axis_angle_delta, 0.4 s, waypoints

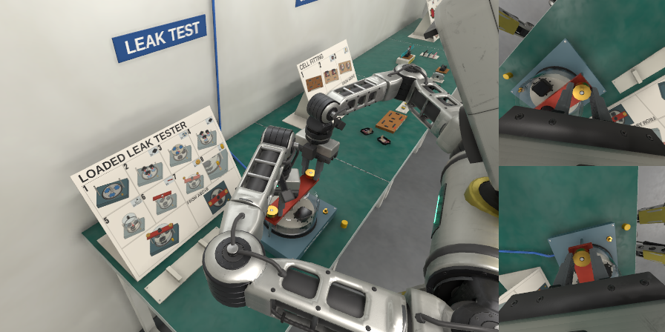R 393 -198 135, 0 0 -100, -99 16 0, 29. L 421 -9 135, 0 0 -100, 87 50 0, 31. Base. Camera 208 467 708, 39 -66 -64, -86 -52 1

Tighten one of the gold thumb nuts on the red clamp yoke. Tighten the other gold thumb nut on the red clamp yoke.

right position: 0.0 0.0 0.0; rotation: 0.15 -0.15 0.98 0.4; gripper: 4.1
left position: -0.1 -0.1 0.0; rotation: -0.07 0.09 0.99 2.4; gripper: 4.6
